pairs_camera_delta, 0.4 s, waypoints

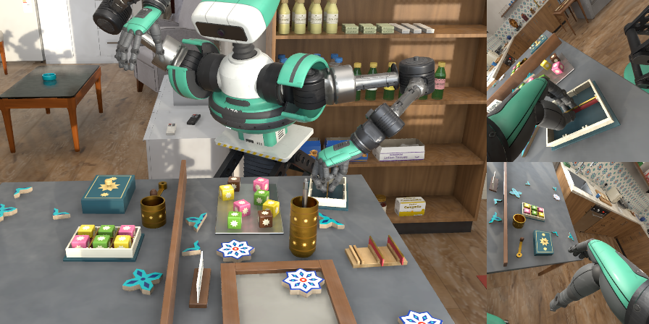R -252 -261 1394, 0 92 39, -58 32 -75, 96, tips 15 -12 123, 21 106 124, 4 106 125, -13 107 122, -28 104 102. L 208 61 1332, -9 90 42, 99 13 -6, 0, tips 15 -38 124, 24 -52 126, 6 -54 125, -11 -43 56, -22 -40 52. Base. Camera 602, 0 -92 -39

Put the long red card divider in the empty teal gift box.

R: position x=+0 y=+0 z=+0 | L: position x=+0 y=+1 z=+0 grip=+16 thumb thumb_x=+0 thumb_y=+10 thumb_z=+0 index index_x=-1 index_y=-11 index_z=+0 middle middle_x=+0 middle_y=-10 middle_z=+0 ring ring_x=+0 ring_y=+0 ring_z=+2 little little_x=+1 little_y=+0 little_z=+3 | base forward=+0 left=+0 turn_left=+0.0
